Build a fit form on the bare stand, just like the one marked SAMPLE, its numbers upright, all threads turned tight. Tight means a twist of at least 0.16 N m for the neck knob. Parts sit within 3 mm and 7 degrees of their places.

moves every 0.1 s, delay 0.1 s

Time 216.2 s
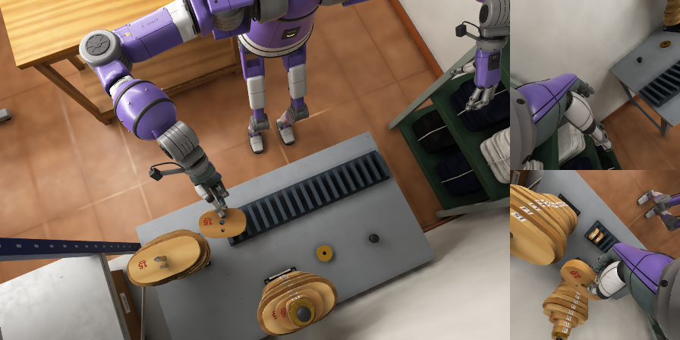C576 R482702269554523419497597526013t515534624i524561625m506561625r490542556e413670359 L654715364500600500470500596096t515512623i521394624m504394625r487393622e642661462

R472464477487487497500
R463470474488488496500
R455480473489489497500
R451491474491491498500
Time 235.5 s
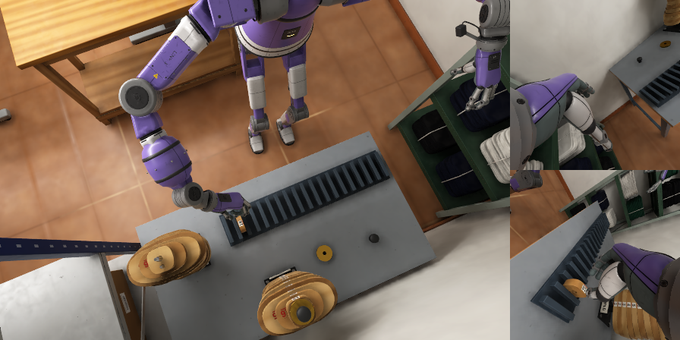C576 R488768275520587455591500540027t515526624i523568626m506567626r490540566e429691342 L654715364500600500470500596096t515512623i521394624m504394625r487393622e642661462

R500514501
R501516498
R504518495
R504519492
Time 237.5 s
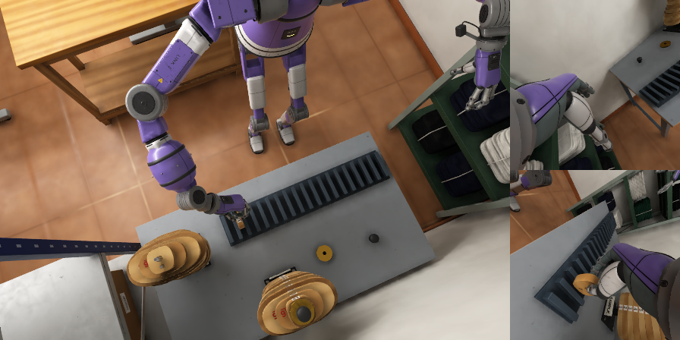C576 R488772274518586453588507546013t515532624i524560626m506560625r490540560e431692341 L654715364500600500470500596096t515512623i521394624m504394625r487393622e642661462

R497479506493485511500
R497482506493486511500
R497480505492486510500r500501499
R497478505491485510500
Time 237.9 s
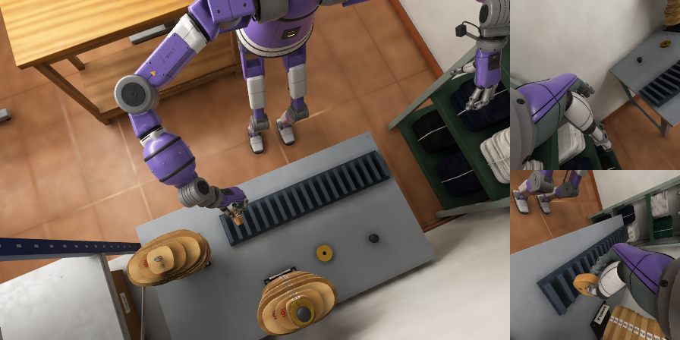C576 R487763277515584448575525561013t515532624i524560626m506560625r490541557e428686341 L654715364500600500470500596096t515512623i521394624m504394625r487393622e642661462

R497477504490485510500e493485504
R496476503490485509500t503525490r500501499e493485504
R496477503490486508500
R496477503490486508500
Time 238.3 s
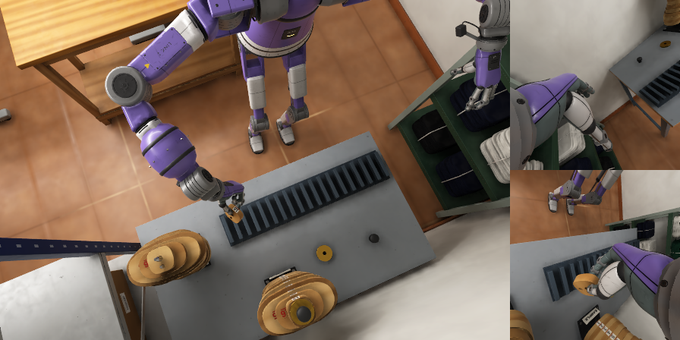C576 R485753279516578439556544570013t515532624i524560626m506560625r490542556e424680343 L654715364500600500470500596096t515512623i521394624m504394625r487393622e642661462

R496475501489486507500
R496475500488485507500
R495475499488485506500
R495475498488486506500
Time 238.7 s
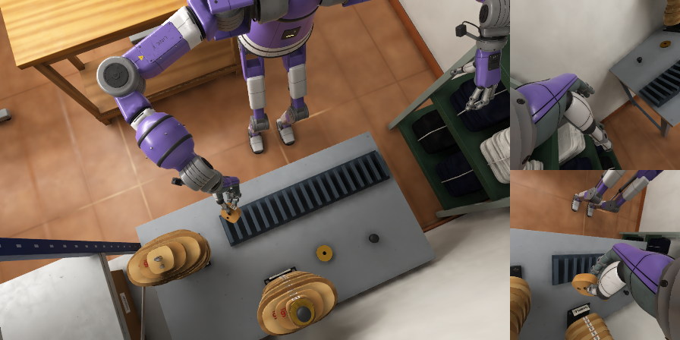C576 R484743279522569431536560571013t515532624i524560626m506560625r490543556e421676347 L654715364500600500470500596096t515512623i521394624m504394625r487393622e642661462

R495474497488486505500
R495474497487486504500
R494472495487485503500
R494471494487486503500
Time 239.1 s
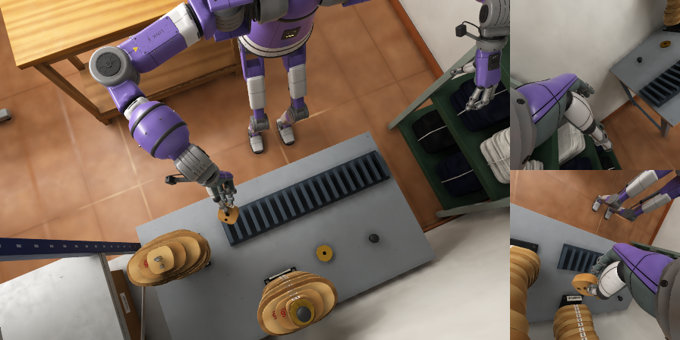C576 R482732278532558425517574565013t515532624i524560626m506560625r490543556e418673351 L654715364500600500470500596096t515512623i521394624m504394625r487393622e642661462

R494469492487486502500
R494468491486485501500
R493467489486485500500
R493466487486486500500
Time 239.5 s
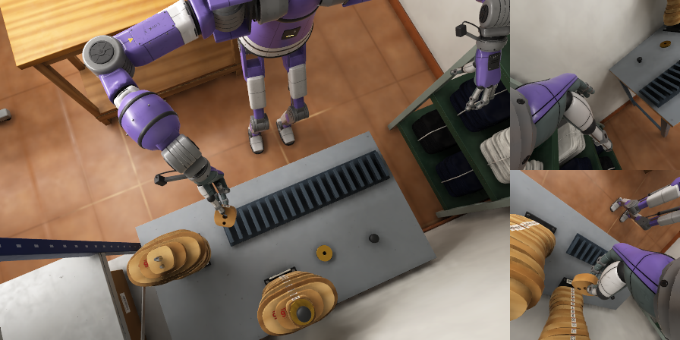C576 R480719275547544424502586551013t515532624i524560626m506560625r490543556e415671356 L654715364500600500470500596096t515512623i521394624m504394625r487393622e642661462

R493463484486486499500
R492460482486486499500
R487458479487486498500
R481458476488486497500
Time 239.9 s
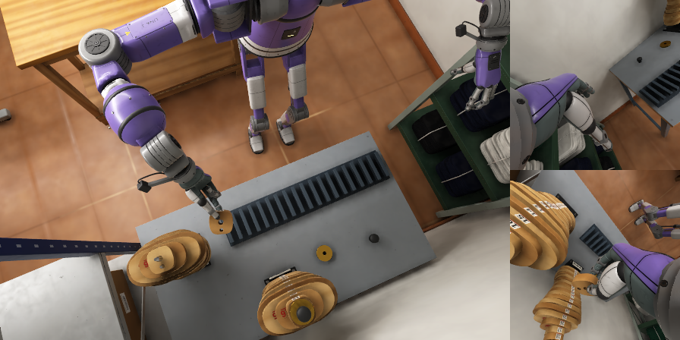C576 R478703268563529428495594533013t515532624i524560626m506560625r490543556e413669358 L654715364500600500470500596096t515512623i521394624m504394625r487393622e642661462

R471462473488487497500
R463469471489489497500
R455482470491491497500e507496487
R452493471493492498500
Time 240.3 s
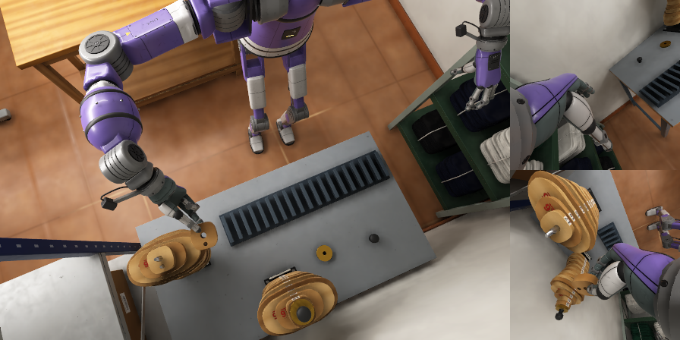C576 R468687258576515437494598517013t515532624i524560626m506560625r490543556e415668355 L654715364500600500470500596096t515512623i521394624m504394625r487393622e642661462

R450503474
R452511478498499500500
R461511483
R472509488
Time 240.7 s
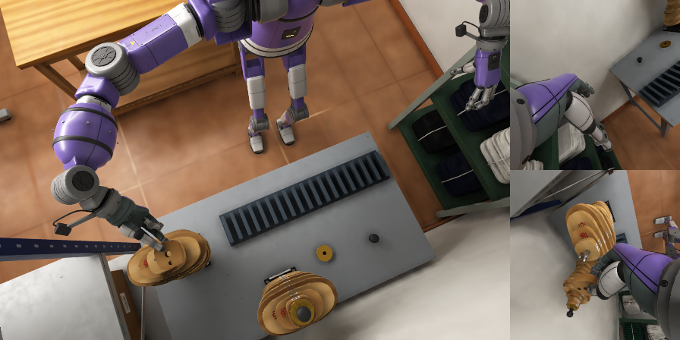C576 R451686248581509442496599510013t515532624i524560626m506560625r490543556e420668347 L654715364500600500470500596096t515512623i521394624m504394625r487393622e642661462

R485506493
hold
hold
hold
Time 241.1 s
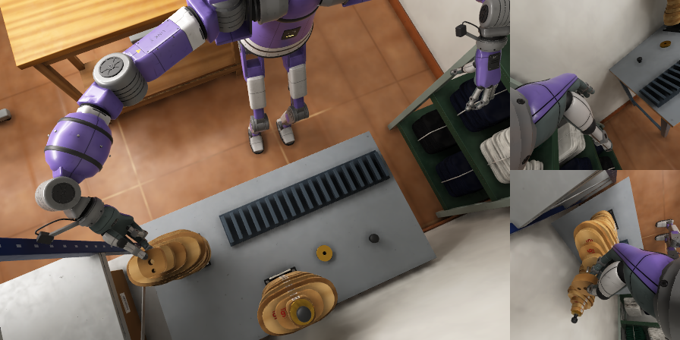C576 R441689244581509442496599509013t515532624i524560626m506560625r490543556e425668342 L654715364500600500470500596096t515512623i521394624m504394625r487393622e642661462

R499504501503498501500
R499508502505497502500
R500511501504497502500
R500512501t502519494i498489496m500491497
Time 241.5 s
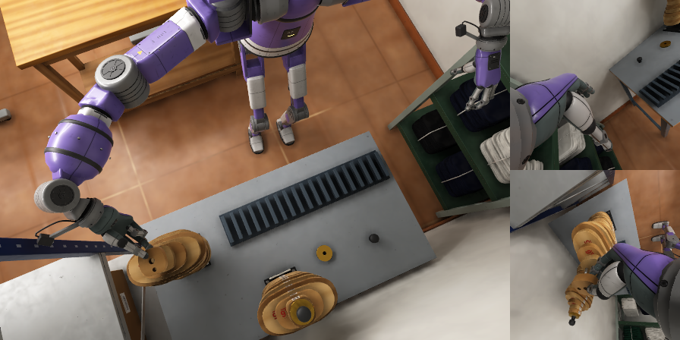C576 R440691244582512444494599513013t515532624i524560626m506560625r490543556e427668340 L654715364500600500470500596096t515512623i521394624m504394625r487393622e642661462

R500512501t501507498i499496499m500497499
R499510501t500499500i500501500m500501500
R500506500t500499500
Rt500499500i500502500m500502500
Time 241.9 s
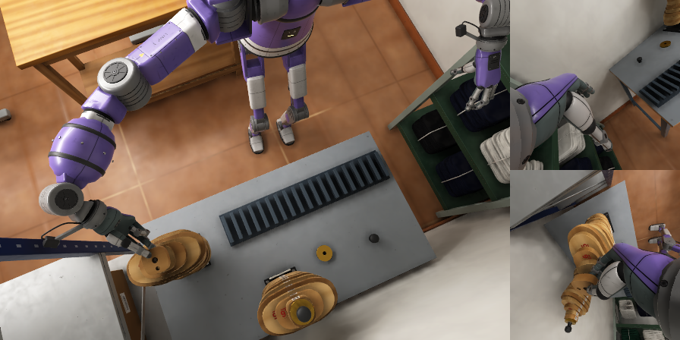C576 R441695245582514445493599514015t515531624i524560626m506561626r490543556e427669339 L654715364500600500470500596096t515512623i521394624m504394625r487393622e642661462

Rt500498500i500502500m500502500
Rt500495500i500507500m500506500r500499502
Rr500499505
Rt500497500m500505500r500499505
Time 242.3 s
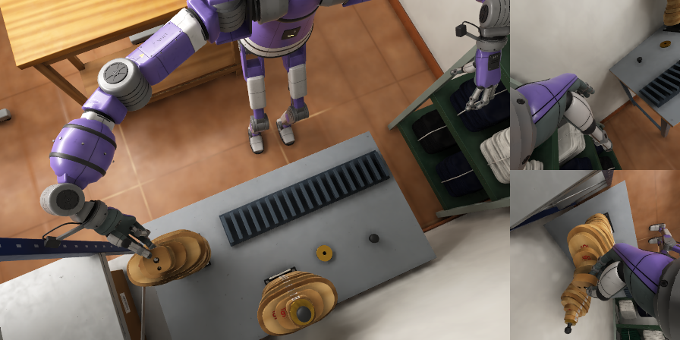C576 R441696245582514445493599514021t515528624i524564626m506564625r490543556e427669339 L654715364500600500470500596096t515512623i521394624m504394625r487393622e642661462

R498501503r500499506
R497502507i500501500r500499505
R495503510r500499504
R495502511m500499500
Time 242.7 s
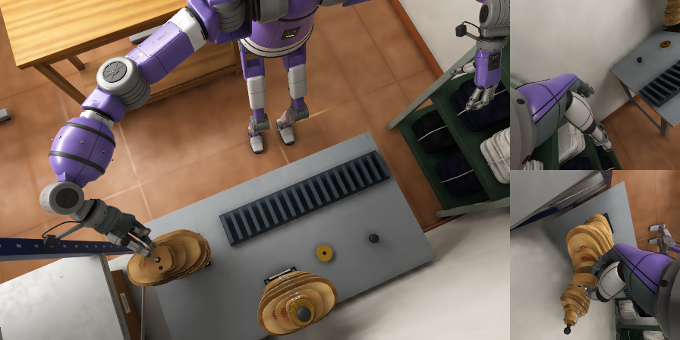C576 R440696246582514445493599514029t515525624i524568626m506569625r490541564e426670341 L655715364500600500470500596096t515512623i521394624m504394625r487393622e642661462

R496503511499500499500t500501500
R496504511r500500501
R493503516
R491500523
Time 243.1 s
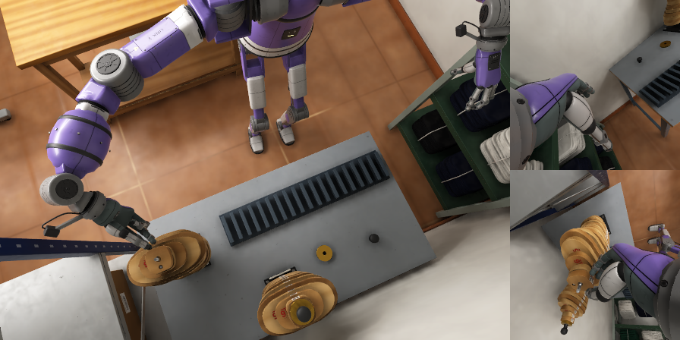C576 R438698250582513445494599513028t515526624i524568626m506568625r490540566e421671346 L654715364500600500470500596096t515512623i521394624m504394625r487393622e642661462

R495499534
R506499544
R520501545
R532504541
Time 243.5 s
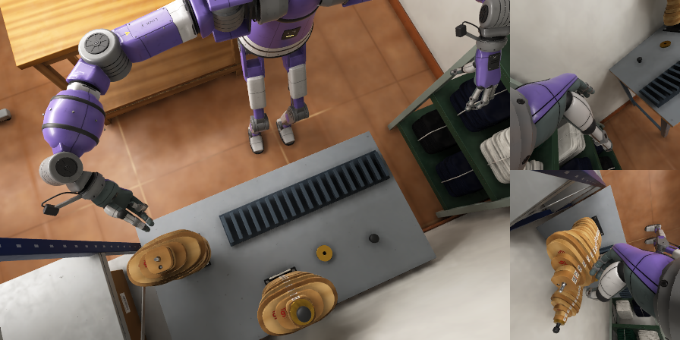C576 R437697263582513444494599513027t515526624i524568626m506568625r490540566e412669361 L654715364500600500470500596096t515512623i521394624m504394625r487393622e642661462

R534505532
R527504523
R516503514
R506501506
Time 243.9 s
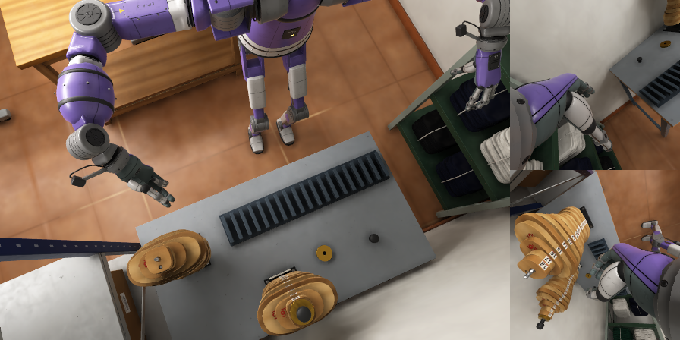C576 R449699277582513444494599513027t515526624i524568626m506568625r490540566e407666376 L655715364500600500470500596096t515512623i521394624m504394625r487393622e642661462

hold
hold
hold
hold
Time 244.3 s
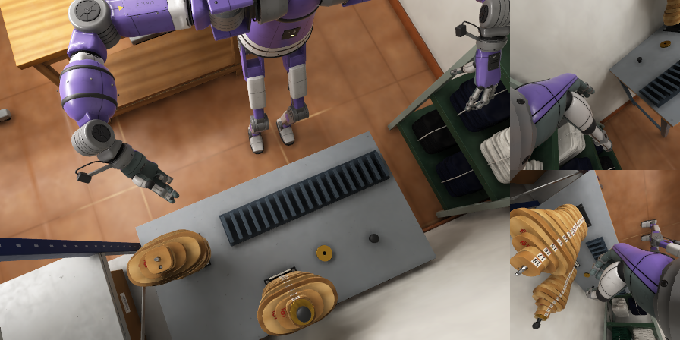C576 R450699279582513445494599513027t515526624i524568626m506568625r490540566e406665377 L654715364500600500470500596096t515512623i521394624m504394625r487393622e642661462

hold
R503500498500501499500
R509499494500503496500
R516497490501505492500
R523496486502507488500
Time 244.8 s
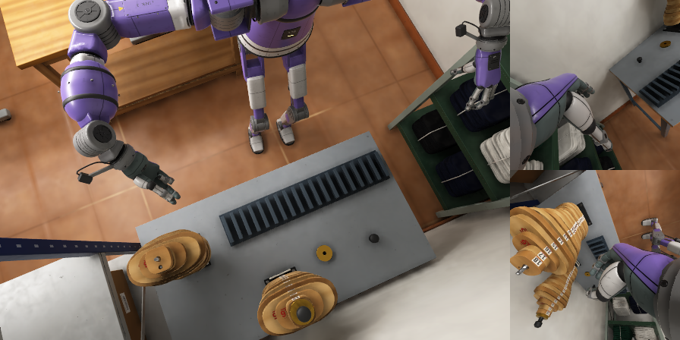C576 R452699278582511443496599513027t515526624i524568626m506568625r490540566e407666377 L654715364500600500470500596096t515512623i521394624m504394625r487393622e642661462

R531495482504510484500
R537495479506513479500
R541496477509516475500
R543498478512517472500
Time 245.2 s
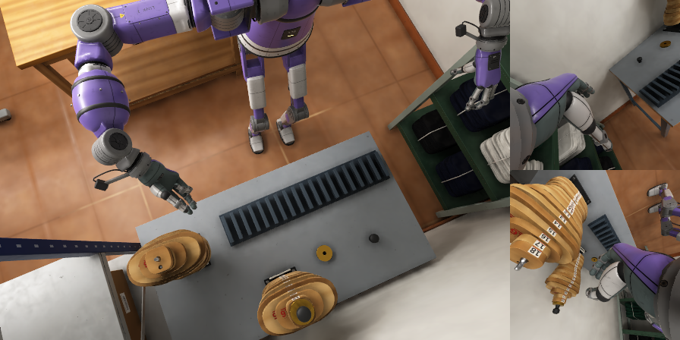C576 R463696270574497433520596518027t515526624i524568626m506568625r490540566e408667371 L654715364500600500470500596096t515512623i521394624m504394625r487393622e642661462

R546500479516519467500
R545505481520521464500
R543511484525523462500
R540519488529524460500
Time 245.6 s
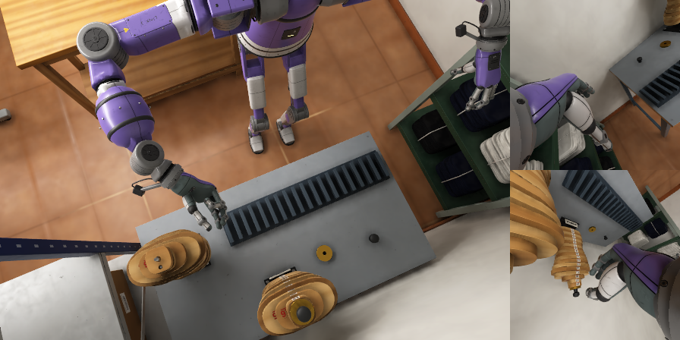C576 R481696261549487414565572526027t515526624i524568626m506568625r490540566e411671362 L654715364500600500470500596096t515512623i521394624m504394625r487393622e642661462

R537526493532525460500
R535536499536527459500e514524480
R532542506538527461500e515525482
R530547514539528462500
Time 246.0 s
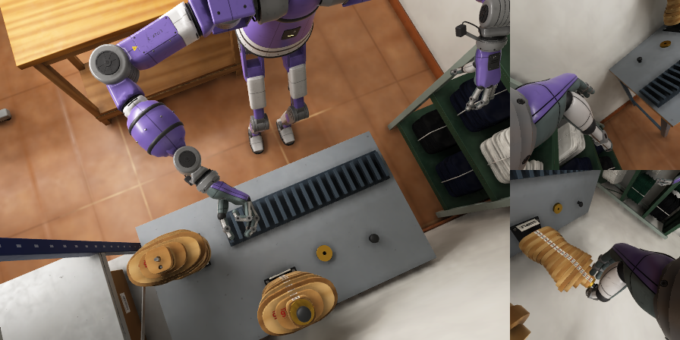C576 R495708257513514402598513515027t515526624i524568626m506568625r490540566e417678353 L654715364500600500470500596096t515512623i521394624m504394625r487393622e642661462

R527552522540528466500
R525556531541529468500
R522554538540529473500
R519550542537527478500
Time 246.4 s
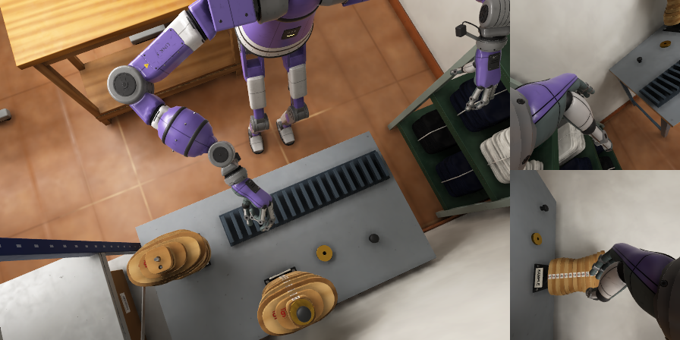C576 R506731267496565424589468468027t515526624i524568626m506568625r490540566e423690348 L654715364500600500470500596096t515512623i521394624m504394625r487393622e642661462

R516545545534526483500
R514540546531524486500
R511532544527521490500
R509527541523519493500
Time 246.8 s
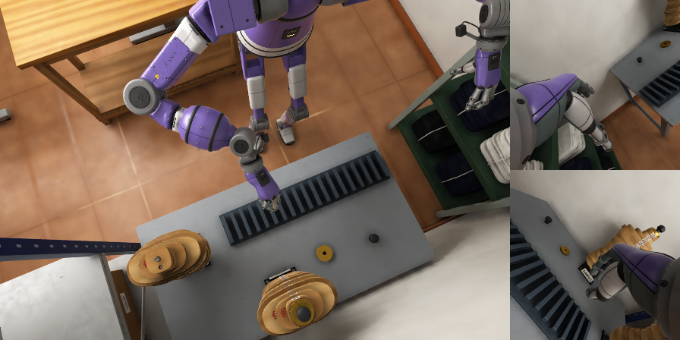C576 R513751287497594467561476424027t515526624i524568626m506568625r490540566e429700347 L654715364500600500470500596096t515512623i521394624m504394625r487393622e642661462

R507520535519515496500
R504514527514511498500
R503509519510508499500
R501505510505504499500
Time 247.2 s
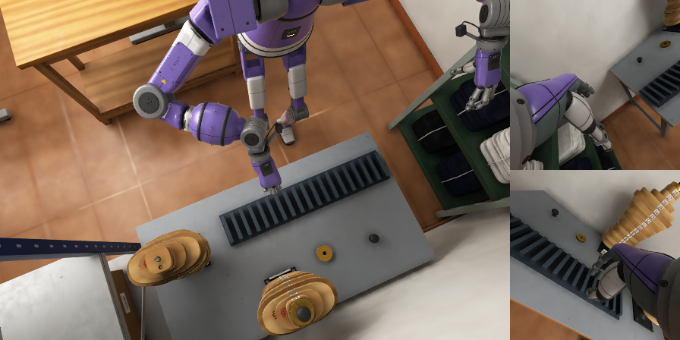C576 R516760303499600495541496409027t515526624i524568626m506568625r490540566e432706347 L654715364500600500470500596096t515512623i521394624m504394625r487393622e642661462

R500502504
hold
R500500500
hold
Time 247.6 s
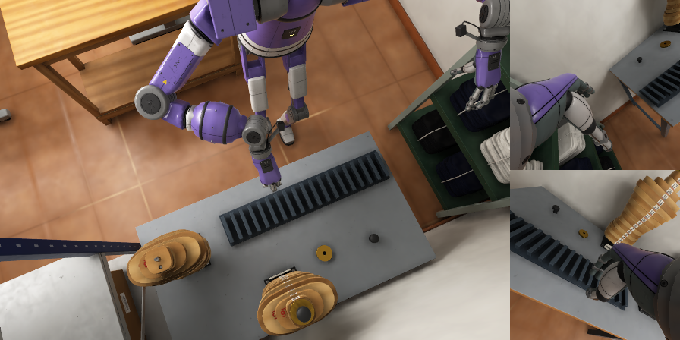C576 R516761306500600500537500407027t515526624i524568626m506568625r490540566e433707347 L654715364500600500470500596096t515512623i521394624m504394625r487393622e642661462

B502500502
B510499512
B523498529
B537497548
B548497560
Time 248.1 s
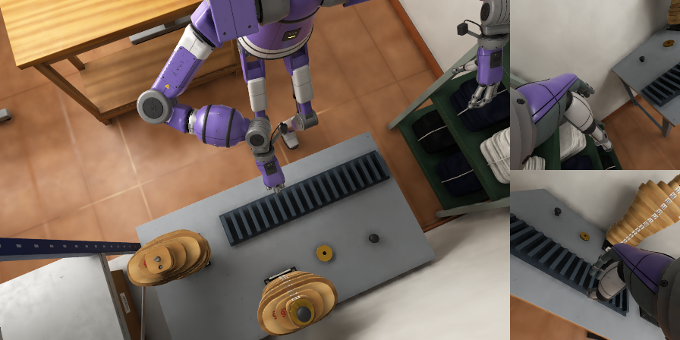C576 R521761303500600499541499409027t515526624i524568626m506568625r490540566e436707340 L657715366500600499467501594096t515512623i521394624m504394625r487393622e641661462

B553497567
B552497566
B545497557
B535498544
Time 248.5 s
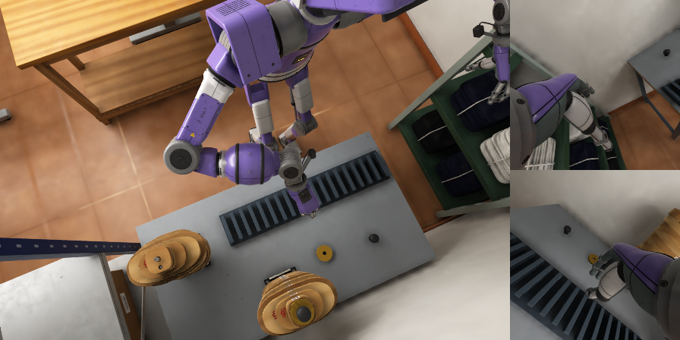C576 R548762283500600500556500417027t515526624i524568626m506568625r490540566e458707306 L671715369500600500451500587096t515512623i521394624m504394625r487393622e637661463

B521499527
R499499502500501500500
hold
hold
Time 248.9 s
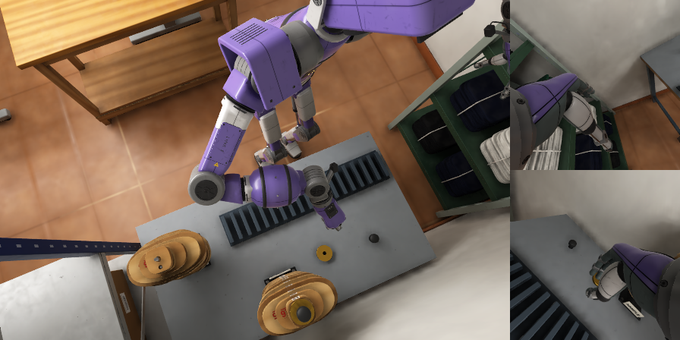C576 R563762275500600500563500423027t515526624i524568626m506568625r490540566e471707290 L678715373500600500443500582096t515512623i521394624m504394625r487393622e636661463

hold
hold
hold
hold
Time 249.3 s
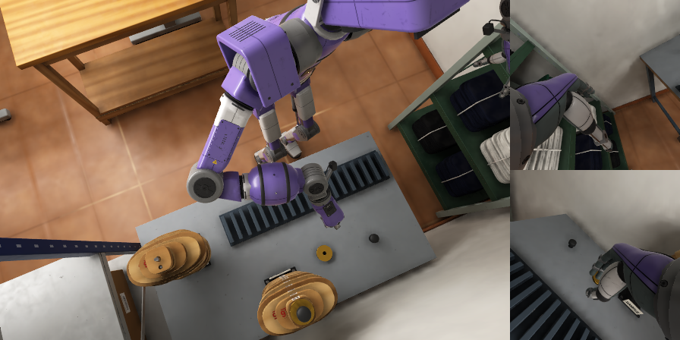C576 R562761276500600500563500422027t515526624i524568626m506568625r490540566e471707291 L677715373500600500443500582096t515512623i521394624m504394625r487393622e636661463

hold
hold
hold
R501503490t500496500i500504500m500504500
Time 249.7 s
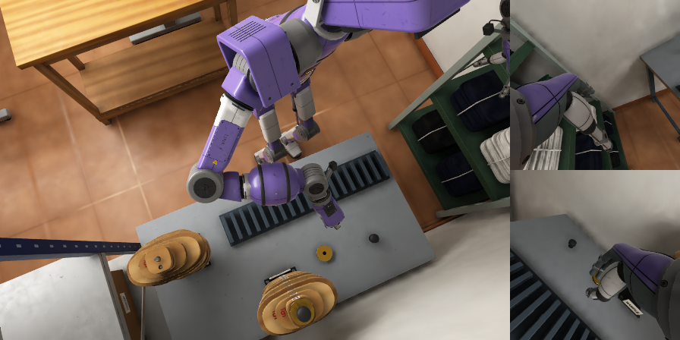C576 R562761276500600500563500422027t515526624i524568626m506568625r490540566e471707291 L677715373500600500443500582096t515512623i521394624m504394625r487393622e636661463

R501506479t500490500i500509500m500509500
R502510467t500485500i500514500m500514500
R503513458t500483500i500516500m500516500
R503517453
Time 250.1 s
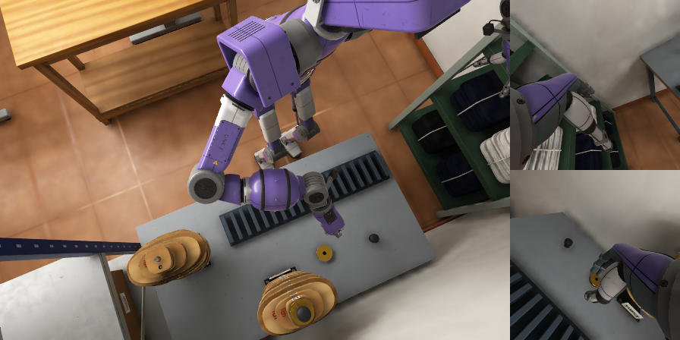C576 R563764269500600500563500422045t515517625i524577626m507577626r490540566e472707290 L677715373500600500443500582096t515512623i521394624m504394625r487393622e636661463

R502521453
R502526458
R502530466
R501529479
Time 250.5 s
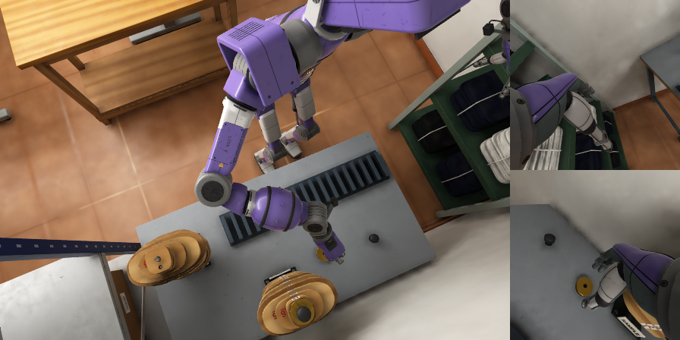C576 R564772250500600500563500422068t515505625i524588626m507588625r490540566e477708288 L677715373500600500443500582096t515512623i521394624m504394625r487393622e636661463

R500524490e510507501
R500514498e505503500
hold
R500501500
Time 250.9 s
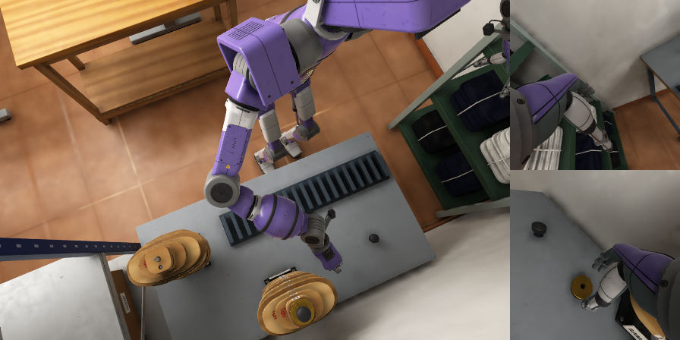C576 R565782244500600500563500422068t515505624i524588626m507588625r490540566e482711288 L677715373500600500443500582096t515512623i521394624m504394625r487393622e636661463

R500500500500501500500
hold
hold
R501510500
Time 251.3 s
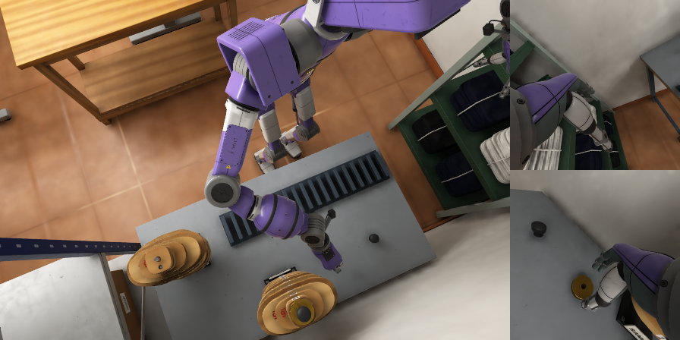C576 R565782244500600500562500422068t515505624i524588626m507588625r490540566e482711288 L677715373500600500443500582096t515512623i521394624m504394625r487393622e636661463

R501520501
R501525502
R501521501t500503500m500497500
R500515500t500508500i500494500m500492500
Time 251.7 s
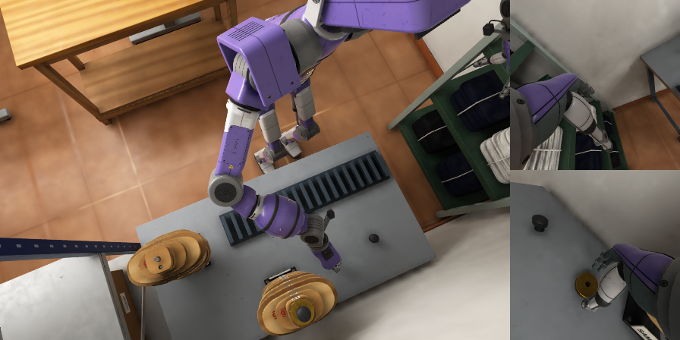C576 R565789244500600500562500422068t515505624i524588626m507588625r490540566e484714290 L677715373500600500443500582096t515512623i521394624m504394625r487393622e636661463

R500508500t500512500i500491500m500488500
R500504500500499500500t500511500i500490500m500490500
R499503501500498500500t500499500i500495500m500495500
Ri500494500m500500499
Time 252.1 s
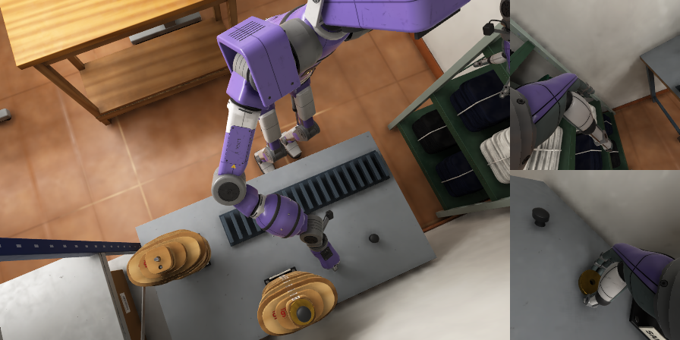C576 R565792244500600500563500422052t515513625i524580626m506579626r490540566e485716291 L677715373500600500443500582096t515512623i521394624m504394625r487393622e636661463

R499503501500500501500t500507499i500496499m500495499r500500499
R499503501500501501500t502525496i499488498m499488497r500500497
R499502501t503541488i498481495m499481494
R499494501501501500500t504544486i498479495m499480493r500500497
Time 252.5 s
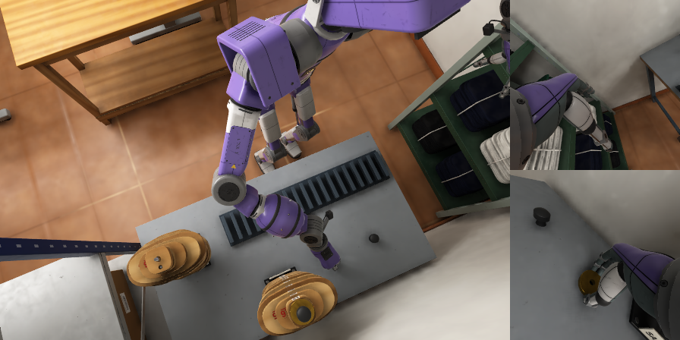C576 R565792244500600499563500422049t515513624i524578625m506576625r490540565e485716291 L677715373500600500443500582096t515512623i521394624m504394625r487393622e636661463

R499483501t504545485i498477495m500478493r500500497
R497468506t504543485
R493458514t504540488i498479496m500480494r500500497
R485455521t503533491i498482496m500483495e470478498
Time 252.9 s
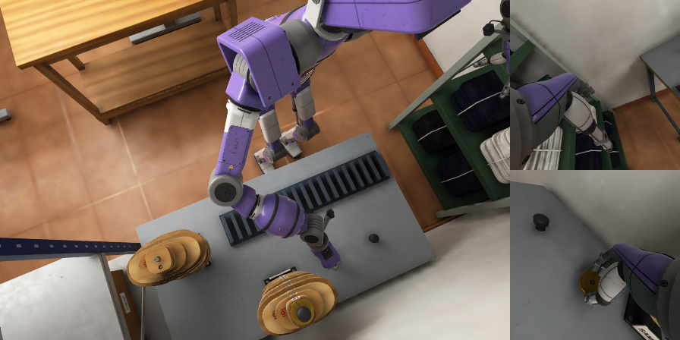C576 R565786245500600500562500422047t515515624i524577625m506576625r490541561e482713290 L677715373500600500443500582096t515512623i521394624m504394625r487393622e636661463

R477456524500501500500t502525495i498486498m500486497r500501497e465474500
R471456520t501518497i498490499m500490498r500501497e463470502
R468456514500501500500t501514498i498492499m500492498e464466504
R465454509501501500500t501510499i499494499m500494499r500501498
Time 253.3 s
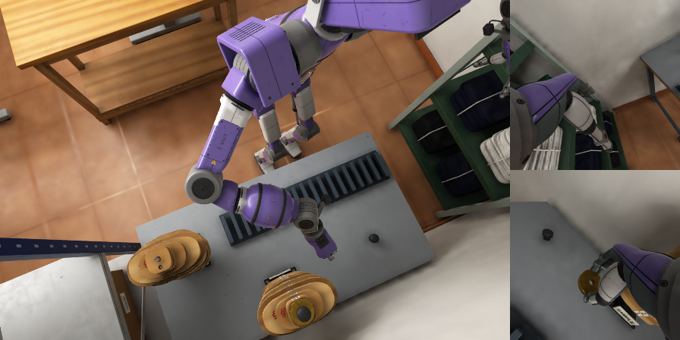C576 R556768254500600499562499421048t515514624i524577626m507576626r490541558e468703290 L677715373500600500443500582096t515512623i521394624m504394625r487393622e636661463

R464453506501502500500t501512499
R464455504t502520497i499490499m500490498r500501500
R465454503500501501500t503531493i498485497m499486495
R464453502500501501500t503537490i498482496m499482494
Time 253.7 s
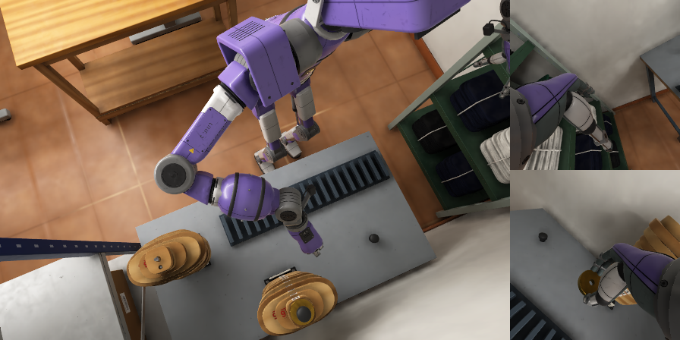C576 R542749257501600500560499420048t515513625i524577626m507576626r490542556e454687293 L677715373500600500443500582096t515512623i521394624m504394625r487393622e636661463

R463453502501502500500t503536490m500483494
R463453502t503535491m500483495
R464453502500502500500t502533492m500484496
R464454502t502529493i498485497m500486496r500501499
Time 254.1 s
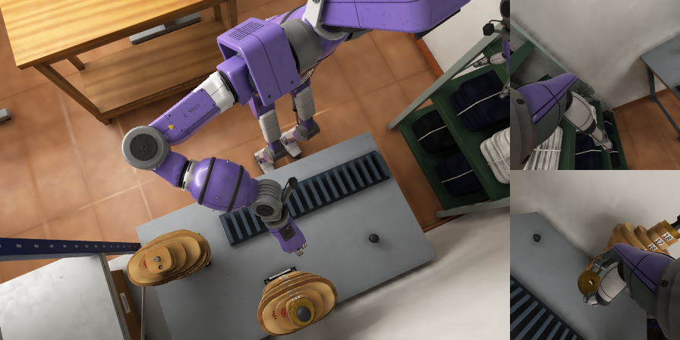C576 R527730257500600500558500419047t515514625i524577626m506575625r490543556e442667302 L677715373500600500443500582096t515512623i521394624m504394625r487393622e636661463

R464454501t501525495i498487498m500488497e484461539
R464454501501501500500t501521496i498490498m500490497e487467540
R463454501501502500500t501518497i499491499m500491498e490472540
R463454502500502500500t501516498i499492499m500492498e492477540
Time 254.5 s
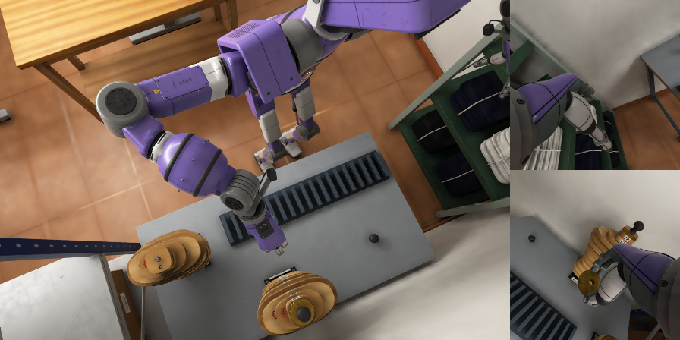C576 R512711258500600500557500418048t515514625i524577626m506575626r490544555e435650318 L677715373500600500443500582096t515512623i521394624m504394625r487393622e636661463

R463455501500502500500t501519497i499490498m500491497e493485537
R461459500t502526495i498487498m500488496
R458462497501501500500t502530493i498486497m500486495
R454467494501501500500t502533492i498484497m500485496
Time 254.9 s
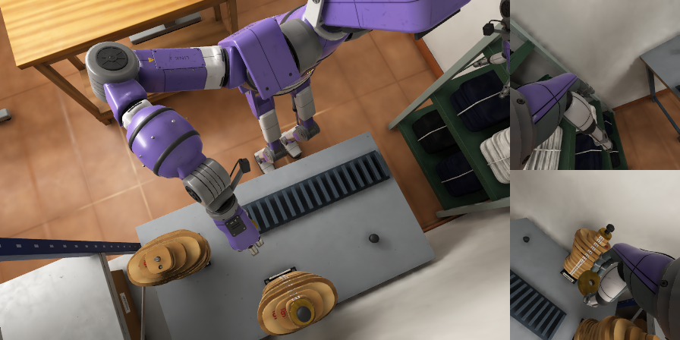C576 R496693258500600499555499416048t515513624i524576626m506575625r490544555e432643333 L677715373500600500443500582096t515512623i521394624m504394625r487393622e636661463

R451473490500502500500
R447481486
R447490483t503531493i498485497
R448498481501501501500t503528494i498486497m499486496
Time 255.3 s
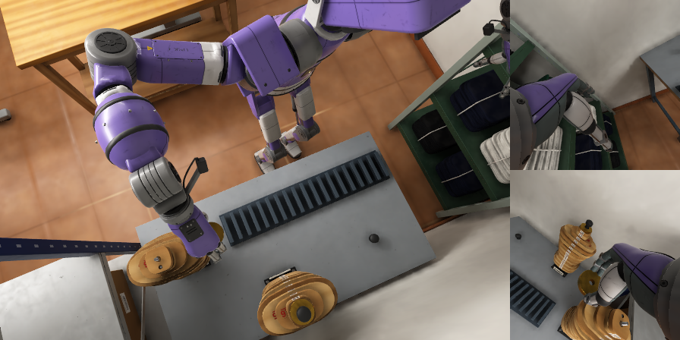C576 R479682255501600499553499415047t514514624i524577626m507575626r490544555e430645340 L677715373500600500443500582096t515512623i521394624m504394625r487393622e636661463

R446503479501502501500t502526495i498487498m499487496
R449508479t502523496i498488498m500488497
R453512480t502522496i499489498m500489497
R466516485499501501500
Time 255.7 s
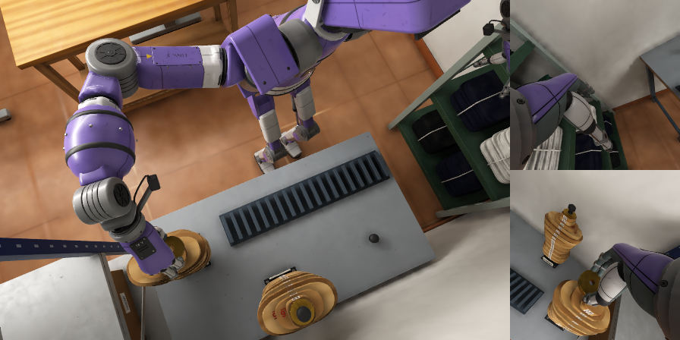C576 R454682245501600500552500414047t515514624i524577626m506575626r490544555e430649336 L677715373500600500443500582096t515512623i521394624m504394625r487393622e636661463

R481517491t501522496
R493511497t501526495i498487498m500488497
Rt501528494i498486497m500487496
R500500500t502529494m500486496
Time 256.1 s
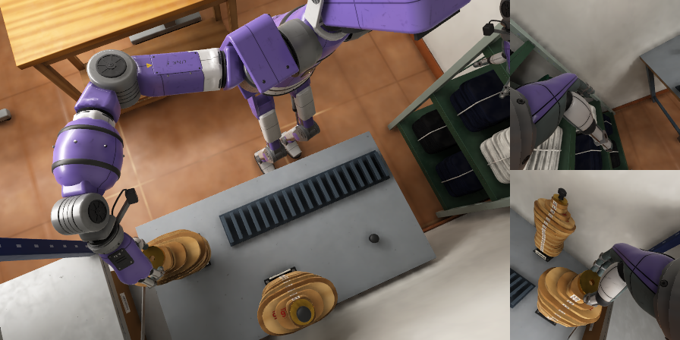C576 R445688241500600500551500414047t515514624i524577626m506575626r490544555e429652333 L677715373500600500443500582096t515512623i521394624m504394625r487393622e636661463

hold
Rt502528494
R502502499
R503505498
